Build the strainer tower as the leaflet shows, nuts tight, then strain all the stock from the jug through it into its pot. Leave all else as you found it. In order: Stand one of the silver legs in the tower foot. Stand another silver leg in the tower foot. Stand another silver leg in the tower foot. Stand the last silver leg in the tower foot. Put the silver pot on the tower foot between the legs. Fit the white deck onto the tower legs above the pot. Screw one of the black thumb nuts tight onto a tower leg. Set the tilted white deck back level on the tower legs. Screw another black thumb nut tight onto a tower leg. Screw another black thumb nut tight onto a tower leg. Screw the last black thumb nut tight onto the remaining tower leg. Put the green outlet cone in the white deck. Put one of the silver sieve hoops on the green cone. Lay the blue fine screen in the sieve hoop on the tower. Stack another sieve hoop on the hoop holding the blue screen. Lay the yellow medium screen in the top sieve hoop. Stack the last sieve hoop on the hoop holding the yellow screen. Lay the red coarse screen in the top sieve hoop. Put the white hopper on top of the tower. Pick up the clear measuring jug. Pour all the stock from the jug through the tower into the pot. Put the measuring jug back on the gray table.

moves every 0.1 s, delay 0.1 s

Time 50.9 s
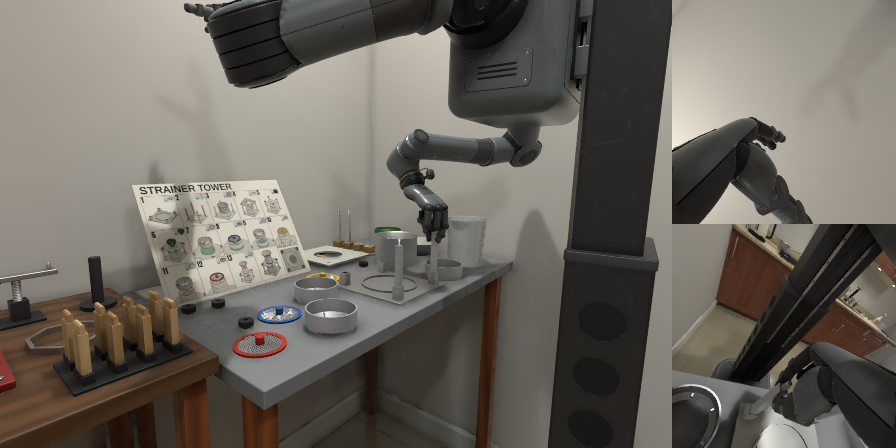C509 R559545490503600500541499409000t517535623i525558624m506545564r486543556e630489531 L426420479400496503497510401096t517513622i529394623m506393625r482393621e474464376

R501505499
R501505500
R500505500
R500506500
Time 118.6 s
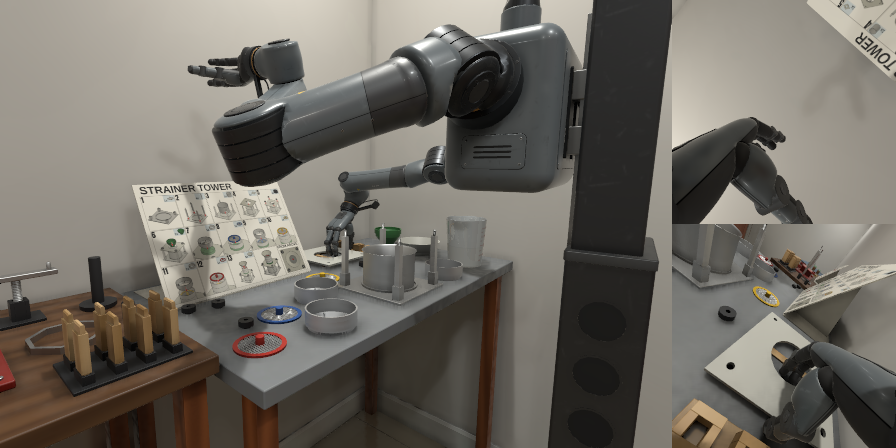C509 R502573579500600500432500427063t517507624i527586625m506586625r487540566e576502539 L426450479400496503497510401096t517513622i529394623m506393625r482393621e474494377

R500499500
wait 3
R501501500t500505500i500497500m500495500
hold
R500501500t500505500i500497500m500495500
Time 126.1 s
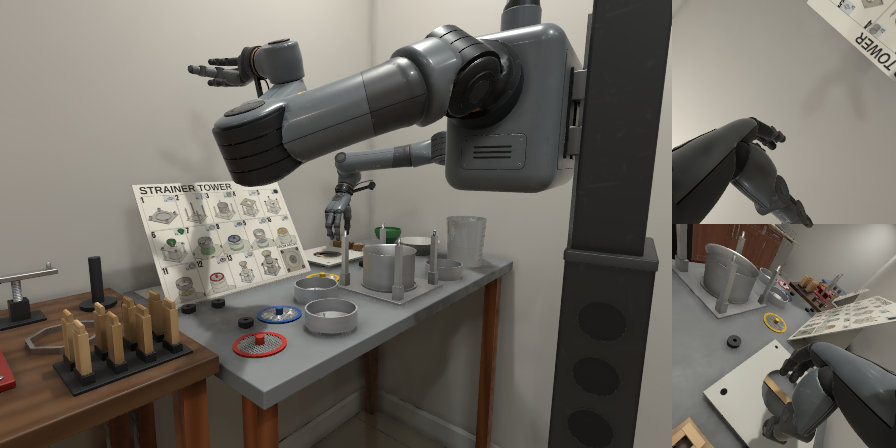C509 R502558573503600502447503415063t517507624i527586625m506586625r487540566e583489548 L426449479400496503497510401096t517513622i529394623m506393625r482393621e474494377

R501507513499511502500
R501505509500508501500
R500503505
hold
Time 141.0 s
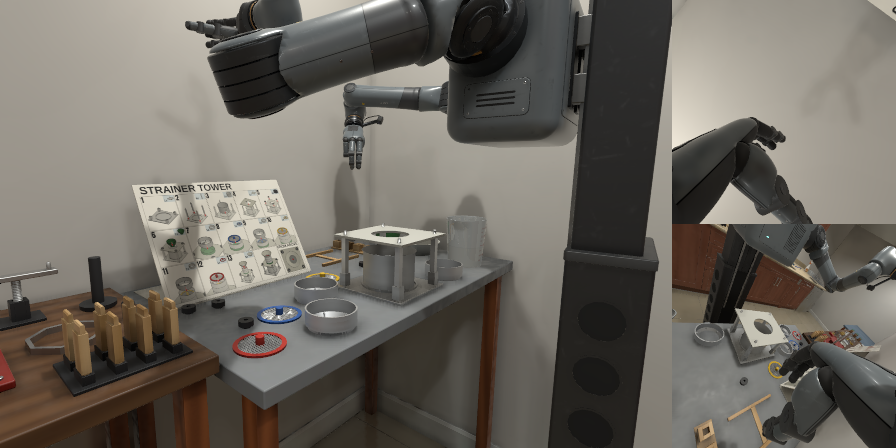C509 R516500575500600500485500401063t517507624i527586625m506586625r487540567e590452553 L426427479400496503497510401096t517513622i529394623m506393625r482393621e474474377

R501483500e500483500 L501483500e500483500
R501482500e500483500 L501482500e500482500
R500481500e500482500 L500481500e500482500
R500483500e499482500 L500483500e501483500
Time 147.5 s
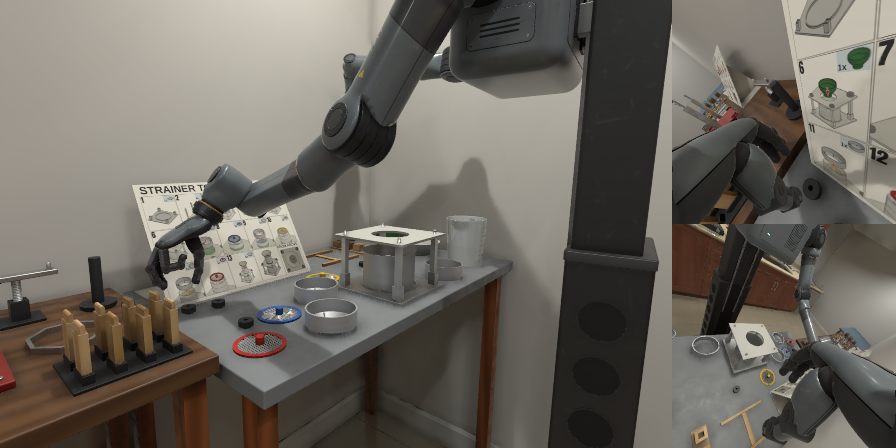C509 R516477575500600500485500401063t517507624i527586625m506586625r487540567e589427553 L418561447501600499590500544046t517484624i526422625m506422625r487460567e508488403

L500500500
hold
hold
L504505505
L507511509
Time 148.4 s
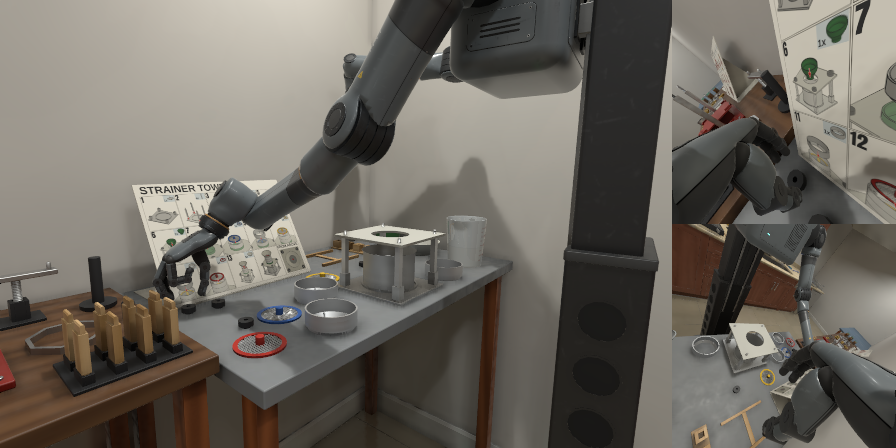C509 R516477575500600500485500401063t517507624i527586625m506586625r487540567e589427553 L420569449500600499589500545046t517484624i526422625m506422625r487460567e507487407

L500509499
L500502500
hold
hold
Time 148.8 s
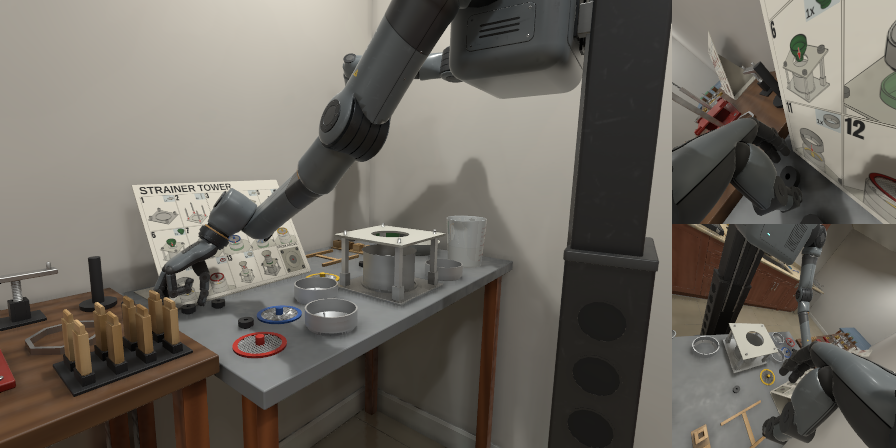C509 R516477575500600500485500401063t517507624i527586625m506586625r487540567e589427553 L420573449500600499589500545046t517484624i526422625m506422625r487460567e506486410

hold
L500502500
L500505500
L500505500
L500504500
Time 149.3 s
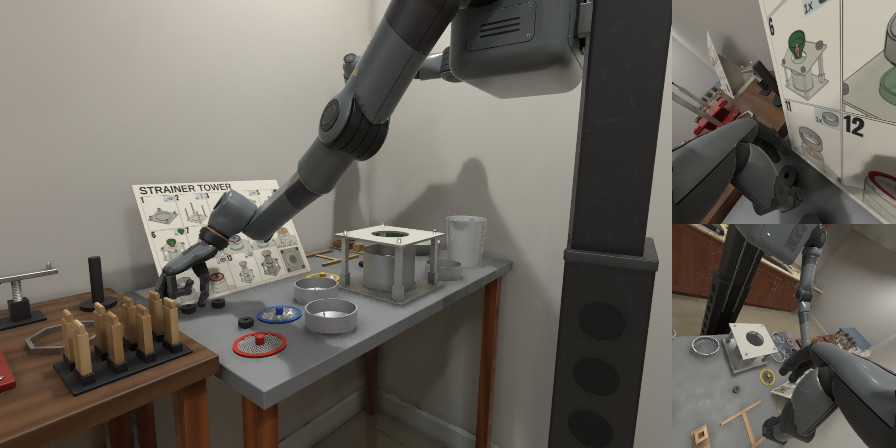C509 R516477575500600500485500401063t517507624i527586625m506586625r487540567e589427553 L420574449501600499590500545046t517484624i526422625m506422625r487460567e506486411

L500504500
L500505499
L500500500
L501500499i500499500
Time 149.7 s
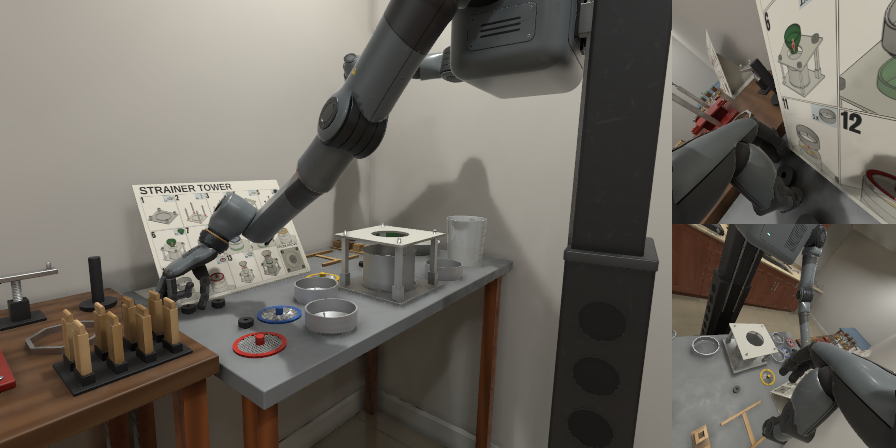C509 R516477575500600500485500401063t517507624i527586625m506586625r487540567e589427553 L420575450500600500590500544046t517485624i526423625m506422625r487460567e505485412

hold
hold
L500500499
hold
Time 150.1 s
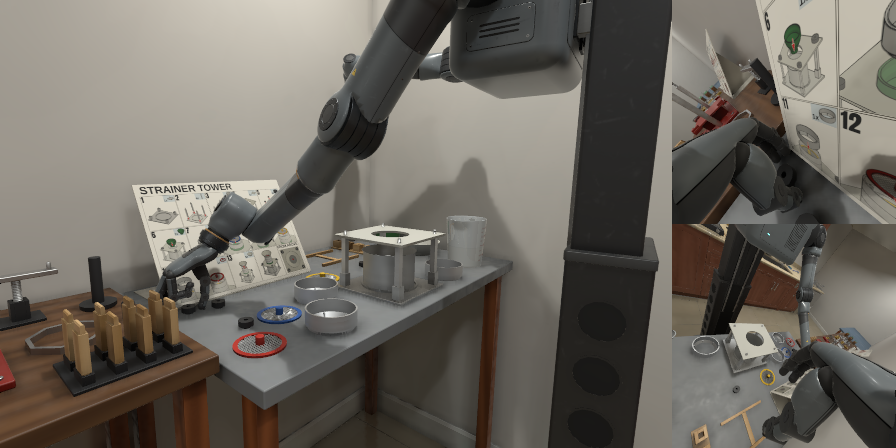C509 R516477575500600500485500401063t517507624i527586625m506586625r487540567e589427553 L420575450501600500590500545046t517485624i526422625m506422625r487460567e505485411

hold
L500499500
L500498500t499500500
hold
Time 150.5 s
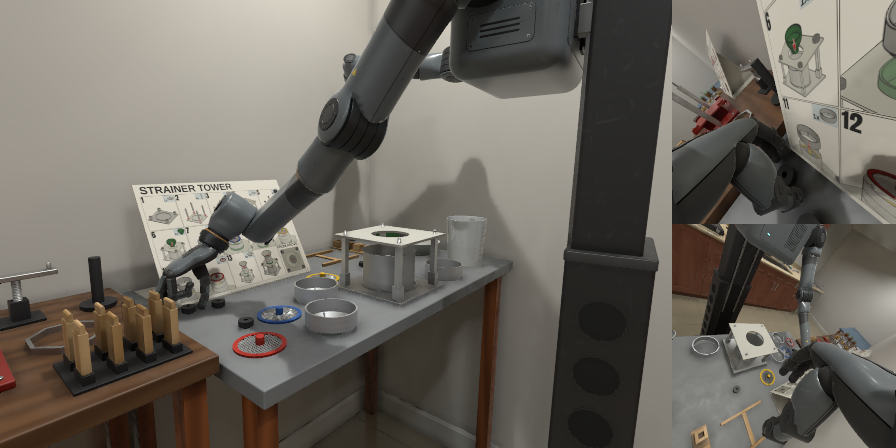C509 R516477575500600500485500401063t517507624i527586625m506586625r487540567e589427553 L420575449501600499590500545046t517484624i526422625m506422625r487460567e506486411

L500499500
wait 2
Lt501496500i500504500m500504500
Lt501490500i499510500m500510500
Lt500488500i499512500m500512500
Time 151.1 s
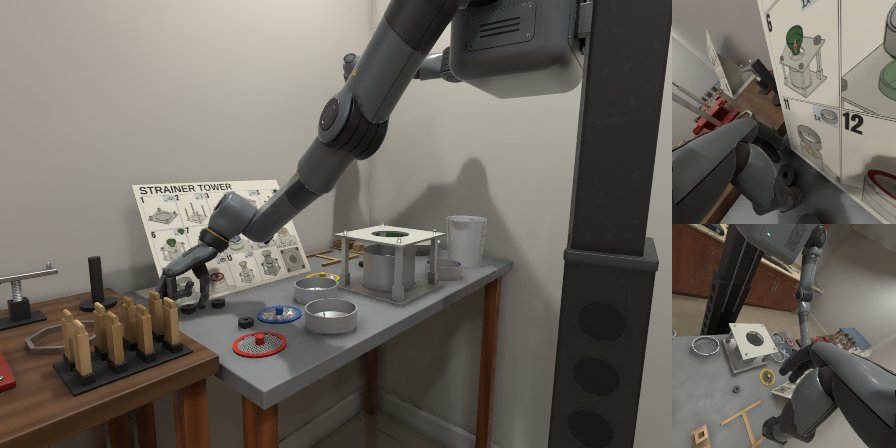C509 R516477575500600500485500401063t517507624i527586625m506586625r487540567e589427553 L420575449500600499590500545045t516484624i526422625m506423625r487460567e506486411

Lt500492500i499508500m500508500
Lt500496499i500502499m500502499r500500499
Lt501493498i500503499m500503498r500500497
Lt501490498i500504499m500505498
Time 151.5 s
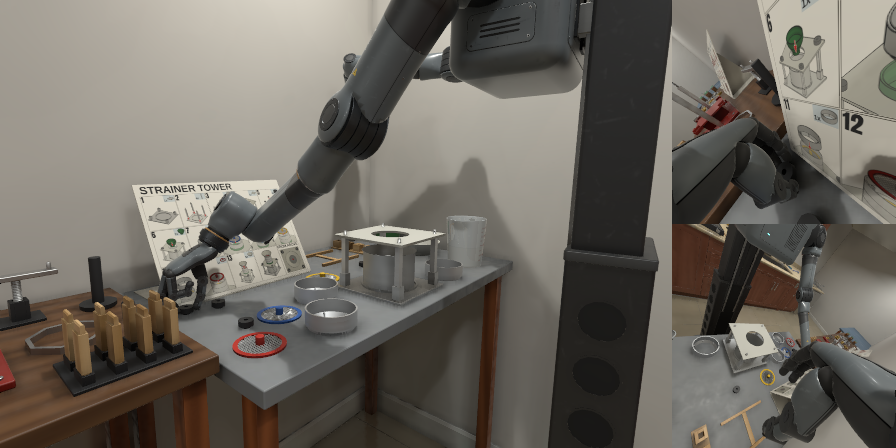C509 R516477575500600500485500401063t517507624i527586625m506586625r487540567e589427553 L420575449500600499590500545025t517474624i525433625m506432625r487460567e506486411

Lt501491498r500500497
L500497500t500494499r500500497
L501489501t500494499r500500497
L502482501r500500497
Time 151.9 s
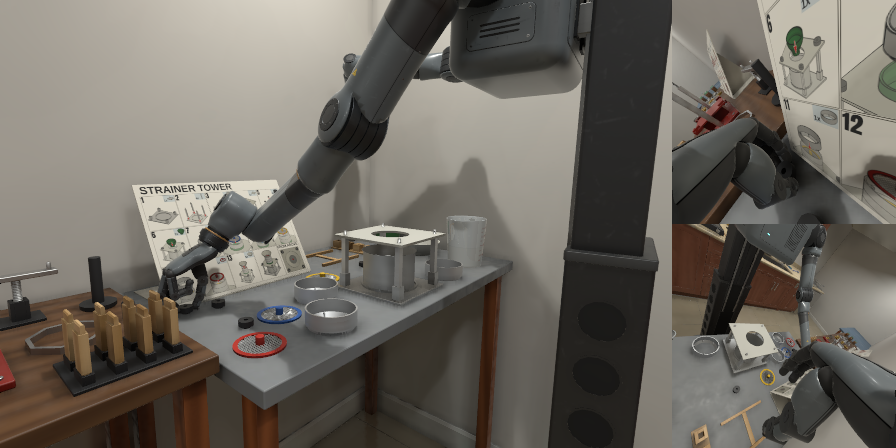C509 R516477575500600500485500401063t517507624i527586625m506586625r487540567e589427553 L420574450500600499590500545023t517472623i525434624m506432624r487460563e506486411

L506482500500502500500t500493498r500500497
L512486501500506500500
L523491503500510500500t501491498i500504499m500506499r500499497
L532493505500514500500
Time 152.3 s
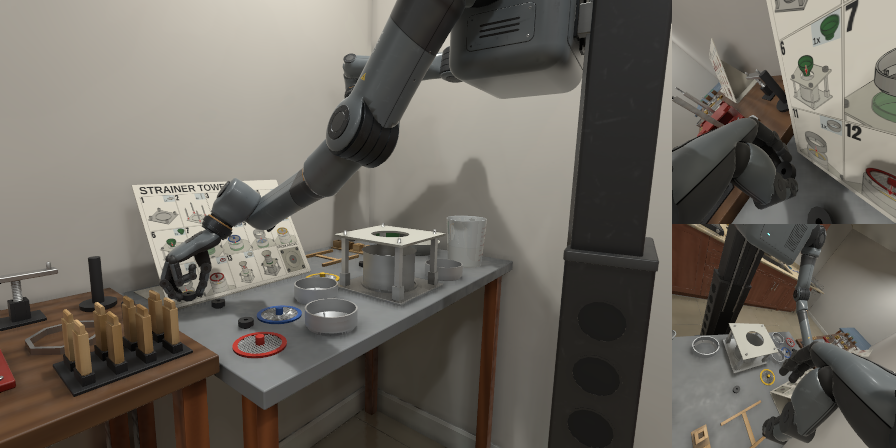C509 R516477575500600500485500401063t517507624i527586625m506586625r487540567e589427553 L423567450500600500591500541023t517473623i525435624m506433624r487460560e510489404

L539494507500517499500
L542493509500519499500t501490498i500505499m500506498r500499499
L542492511500519499500t501488497m500507497
L541491512501519499500i500506499r500499499e521504474
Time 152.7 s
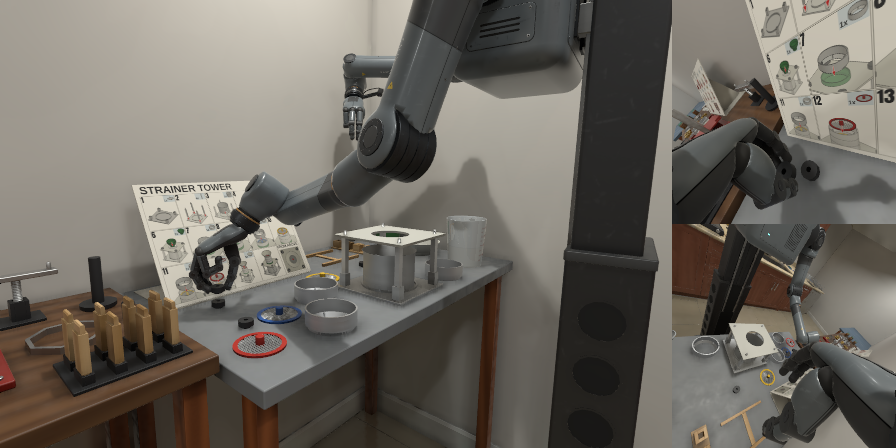C509 R516477575500600500485500401063t517507624i527586625m506586625r487540567e589427553 L438563452500600499598500518023t517473623i525435624m506433625r487459557e522495392

L541489513501519499500r500499499e518502475
L540488513500519499500e515500478
L538487514500518500500e512499481
L538486516500518500500
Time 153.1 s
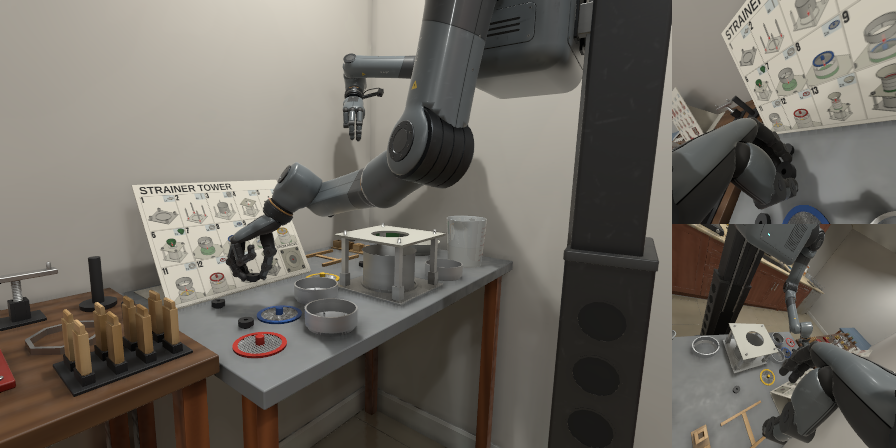C509 R516477575500600500485500401063t517507624i527586625m506586625r487540567e589427553 L456558458500600500599500489022t517473623i525435625m506434624r486457556e531496381

L537485517500519499500
L536484517500519499500
L534483517500518499500
L534482518500518499500t500490497i500504498m500506498
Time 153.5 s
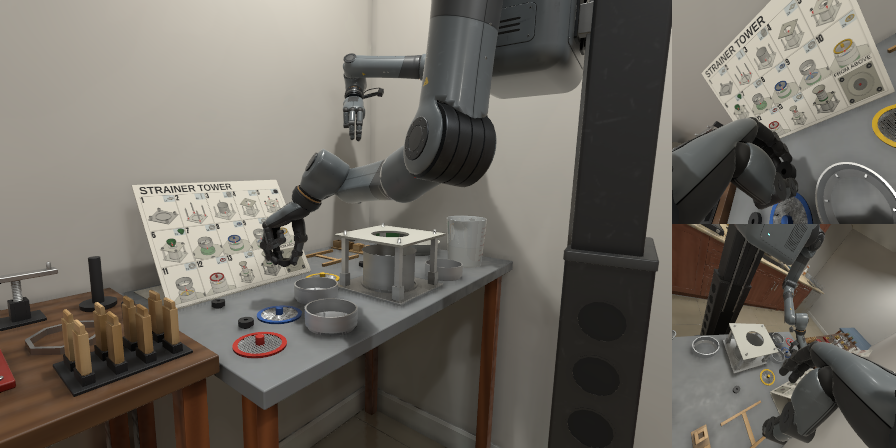C509 R516477575500600500485500401063t517507624i527586625m506586625r487540567e589427553 L472551465499600500592501462022t517473623i525435625m506434624r486457556e534495375

L533481519500519499500t500488497i500505498e494497493
L532481520500519499500t500489498i500504499e491497495
L531480521500518499500t501488497i500505499e490499500
L529480521500518499500t501489497i500504499
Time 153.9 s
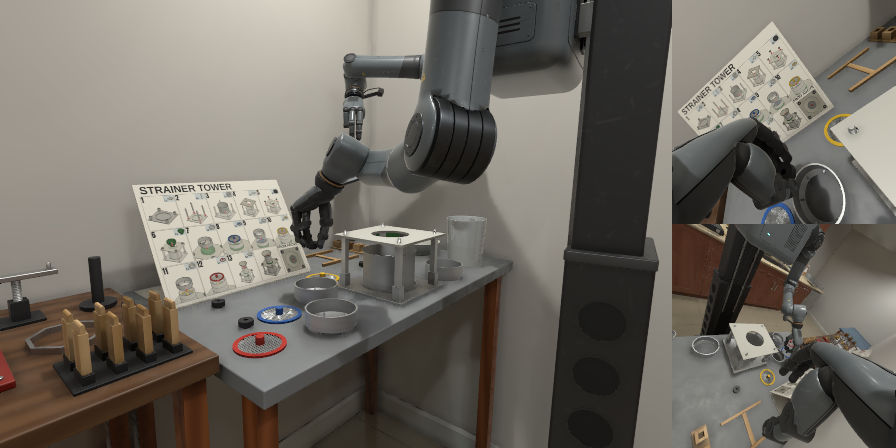C509 R516477575500600500485500401063t517507624i527586625m506586625r487540567e589427553 L487543474499600500578500437022t516473623i525435624m506434624r486457556e533494372

L527480521500517499500t501491498m500505498
L523483519500515499500t501492498i500503499
L517490515501512499500
L511496510501508500500
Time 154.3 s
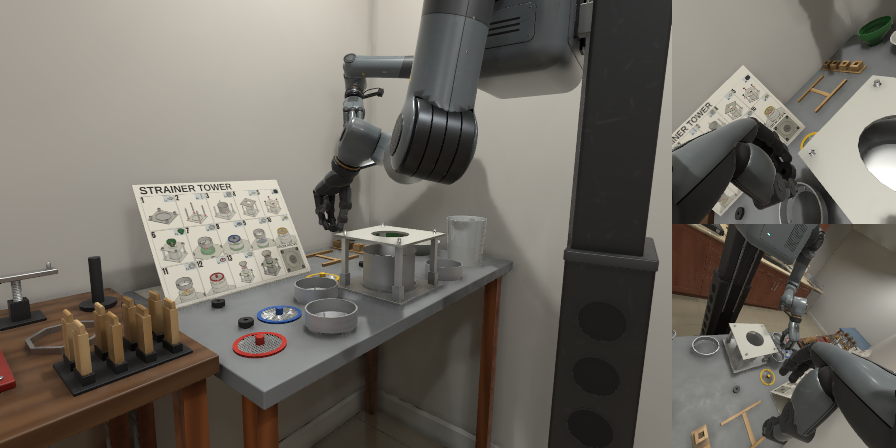C509 R516477575500600500485500401063t517507624i527586625m506586625r487540567e589427553 L499534484500600500558500418023t516473623i525435624m506433624r486457556e527494375

L505498504500503500500
hold
L500500500
hold
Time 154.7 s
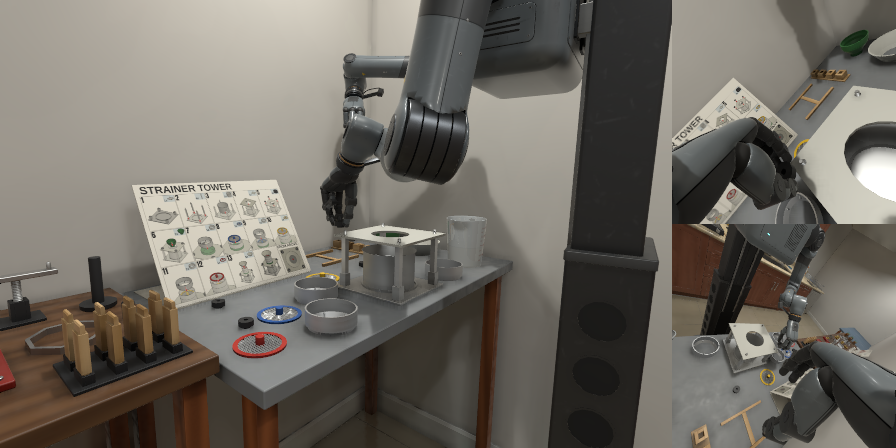C509 R516477575500600500485500401063t517507624i527586625m506586625r487540567e589427553 L502533486500600500554500416023t516473623i525435624m506433624r486457556e527494376

hold
L502501504
L504501507
L506501509
L506502509
